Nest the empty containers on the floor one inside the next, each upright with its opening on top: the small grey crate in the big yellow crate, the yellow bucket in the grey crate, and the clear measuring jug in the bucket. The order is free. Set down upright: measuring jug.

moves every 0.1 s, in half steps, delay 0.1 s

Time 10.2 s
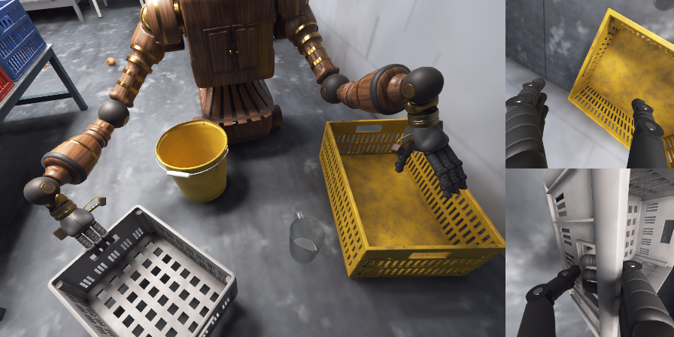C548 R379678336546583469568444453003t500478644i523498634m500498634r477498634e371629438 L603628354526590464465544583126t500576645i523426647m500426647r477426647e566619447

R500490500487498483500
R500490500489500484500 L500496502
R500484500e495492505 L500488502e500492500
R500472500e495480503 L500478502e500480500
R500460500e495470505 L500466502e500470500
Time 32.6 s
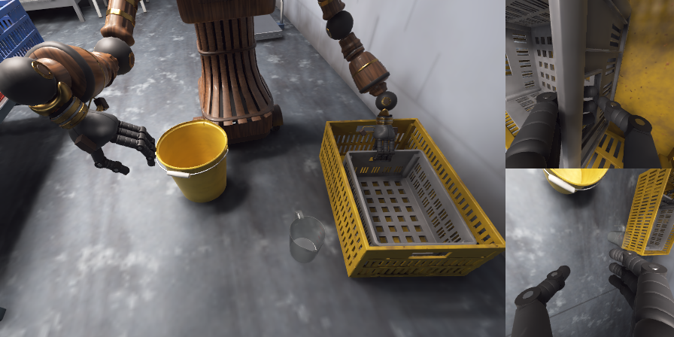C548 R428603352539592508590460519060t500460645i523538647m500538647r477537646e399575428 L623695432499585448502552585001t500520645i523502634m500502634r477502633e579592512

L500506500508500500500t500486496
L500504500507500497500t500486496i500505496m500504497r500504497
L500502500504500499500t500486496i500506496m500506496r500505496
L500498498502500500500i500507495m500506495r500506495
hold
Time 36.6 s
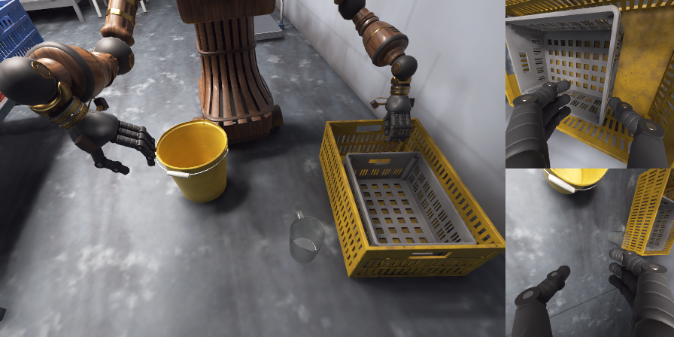C548 R428602352539592508589460519060t500460645i523538647m500538647r477537646e399575428 L623661432500591459503541591059t500539645i523462647m500463647r477463647e592580532

R495510515500498500500 L487490495503504496500
R490522533498494500500 L473482491505510493500
R483532548498490500500 L462474487508514489500
R479538557496488497500 L452468483509516487500
R475548568496486497500 L441462480511518484500
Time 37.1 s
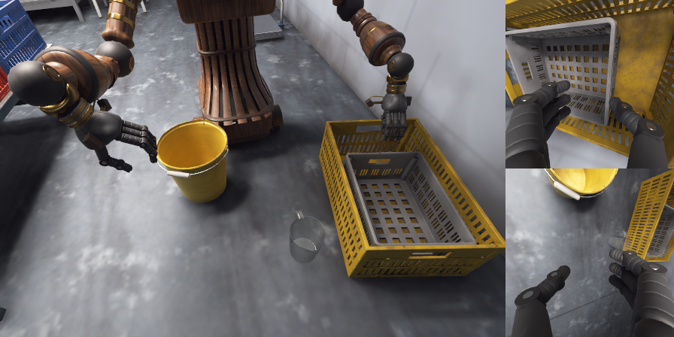C548 R424609361539592509588460526060t500460645i523538647m500538647r477537646e393581437 L615656430503593464514535593059t500539645i523462647m500463647r477463647e590582531

R473554578496484497500 L433456477514522482500
R470556582496482497500 L432452475514524482500
R470556584496482497500 L431452477514524480500
R470558584496484497500 L433454477514522480500
R470558582496484497500 L437458480514520482500
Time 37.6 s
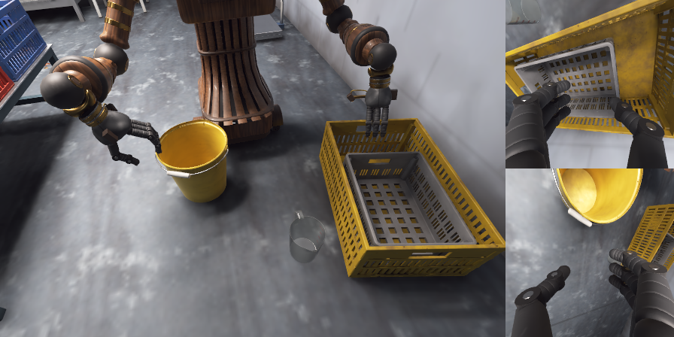C548 R417625384539591512582459541060t500460645i523538647m500538647r477537646e378589459 L597643424514596474539519590059t500539645i523462647m500462647r477463647e577593523

R470556580496482497500 L443462481511518486500
R473552578496484497500 L448466482511516488500
R476548571498486498500 L454470485511516488500
R477544565498486498500 L460474486508514489500
R479540557498488500500 L465480489506510491500
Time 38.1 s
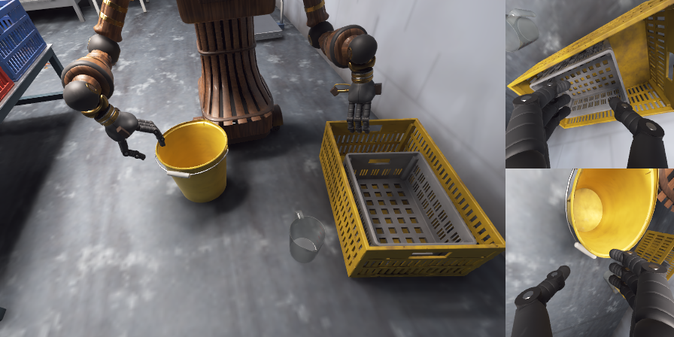C548 R409639404539591515574459554060t500460645i523538647m500538647r477537646e365588478 L583634419522596481554505584059t500539645i523462647m500462647r477463647e560601513

R482534550498490500500 L473482491505508493500
R484528542498490500500 L485490495505506495500
R487522534498492498500
R494512519 L500500500500500500500
hold
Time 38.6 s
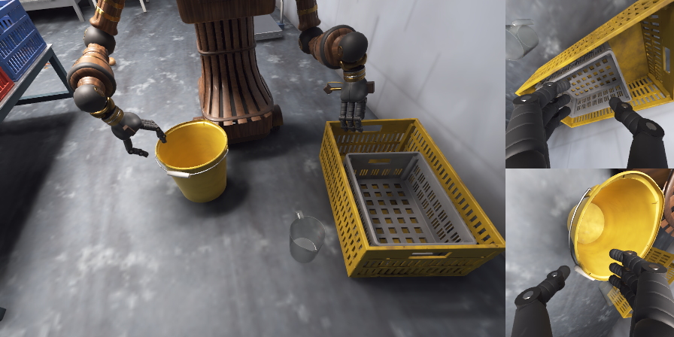C548 R406646414539591516569459560060t500460645i523538647m500538647r477537646e360585487 L579632418525595482558500582059t500539645i523462647m500462647r477463647e553602509

R500500500
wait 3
R500500500
hold
R500500498
hold
R500500500
hold
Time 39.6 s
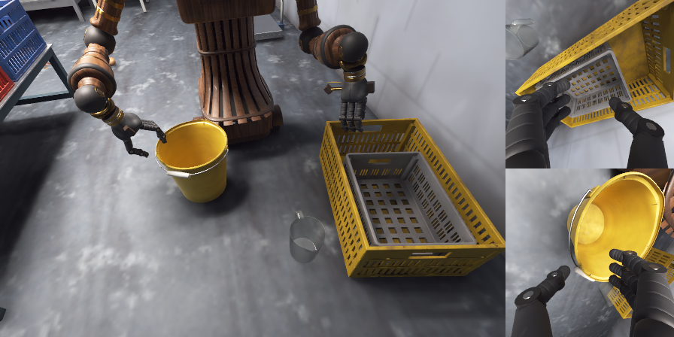C548 R406646414539591516569459560060t500460645i523538647m500538647r477537646e360585487 L579632418525595482558500582059t500539645i523462647m500462647r477463647e553602509

R500504500 L500504500
R500514500e500514500 L500514500e500514500
R500524500e498526500 L500524500e500528500
R500524500e498526502 L500524500e500528500
R500512500e498512500 L500512500e500514500
hold
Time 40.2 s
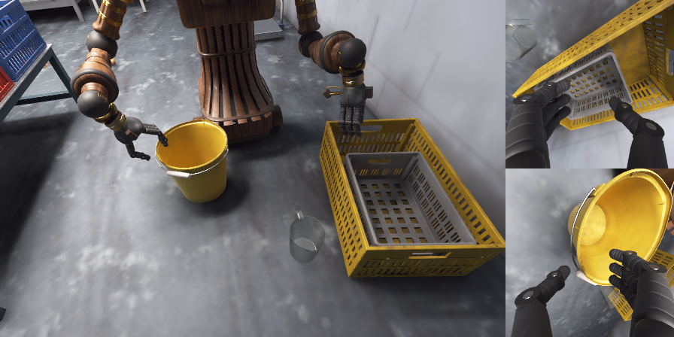C548 R406651414539591516569459560060t500460645i523538647m500538647r477537646e360590487 L579637418525595482558500582059t500539645i523462647m500462647r477463647e553607509

hold
hold
hold
R500518500
R502540500
R502556500
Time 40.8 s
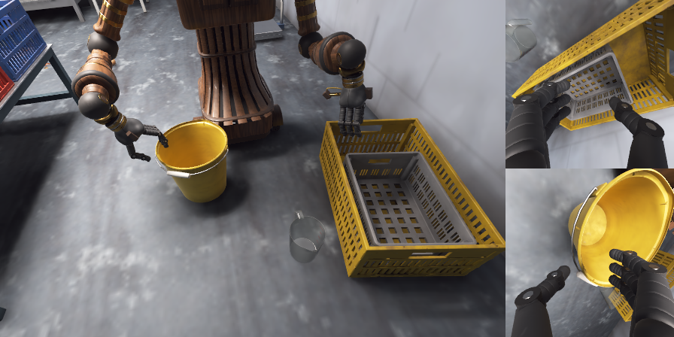C548 R406654414539590516569459560060t500460645i523538647m500538647r477537646e363592487 L579637418525595482558500582059t500539645i523462647m500462647r477463647e553607509

R500564500
R500568502
R502564502
R504556503
R507546505
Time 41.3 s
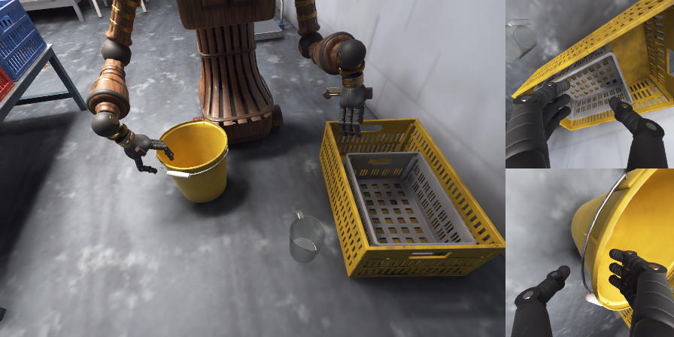C548 R406671414540590517569459559060t500460645i523538647m500538647r477537646e372598487 L579637418525595482558500582059t500539645i523462647m500462647r477463647e553607509

R507536507
R507526505
R504514503
hold
hold
